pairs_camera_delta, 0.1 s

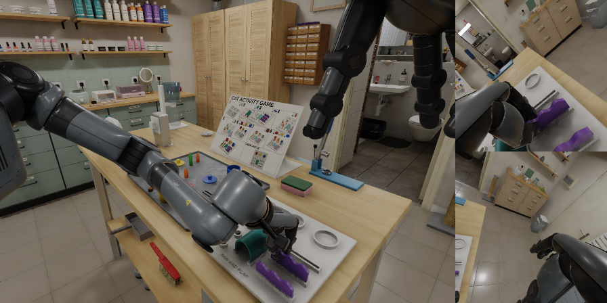R 133 -26 207, 1 93 37, 99 -6 11, 96, tips 17 -13 122, 29 106 123, 6 107 125, -18 107 121. L 113 221 531, 2 91 42, -75 30 -59, 0, tips 17 -39 122, 24 -55 124, 6 -54 124, -14 -43 56. Camera 1319, -1 -93 -38

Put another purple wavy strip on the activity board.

R: position x=+0 y=+0 z=+0 rotation rx=+0.0 ry=+0.1 rz=+0.0 | L: position x=-1 y=+3 z=+2 rotation rx=-1.7 ry=+0.4 rz=-1.2 thumb thumb_x=+7 thumb_y=-35 thumb_z=-19 index index_x=-2 index_y=+22 index_z=-11 middle middle_x=+0 middle_y=+19 middle_z=-11 ring ring_x=+0 ring_y=+0 ring_z=+0
